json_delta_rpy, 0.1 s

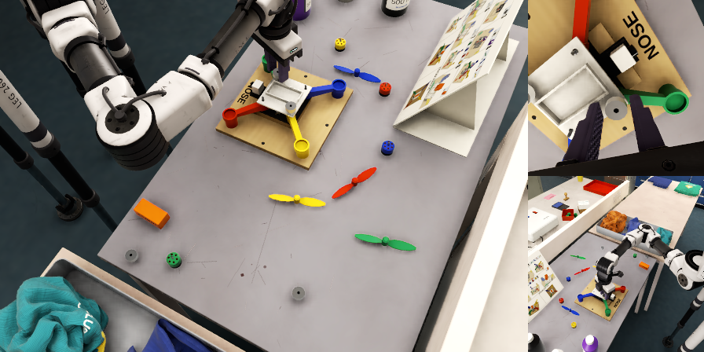R 599 169 87, 0 0 -100, -92 40 0, 30. Base. Camera 965 -440 896, -29 40 -87, 87 48 -7

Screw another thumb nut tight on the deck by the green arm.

{"arm": {"rotation": {"roll": 0.0, "pitch": 0.0, "yaw": 1.0}, "grip": 0.00}}
